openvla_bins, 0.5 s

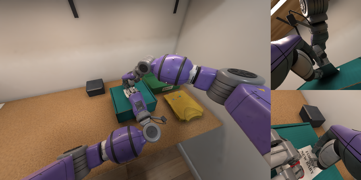R -43 -12 579, 0 70 72, -84 -39 38, 14, tips 15 32 124, 21 61 125, 4 61 126, -13 62 122. L -9 24 504, -30 -23 92, 27 91 32, 20, tips 16 -28 124, 21 -63 125, 4 -63 125, -13 -64 122. Base. Head 0 46. Camera 538, 0 -70 -72

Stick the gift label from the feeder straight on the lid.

128 128 128 128 128 128 39 128 128 129 128 128 128 129 128 128 128 128 128 128 128 128 128 128 128 50 127 127 128 128 128 128 128 128 128 128 128 128 128 128 128 128 128
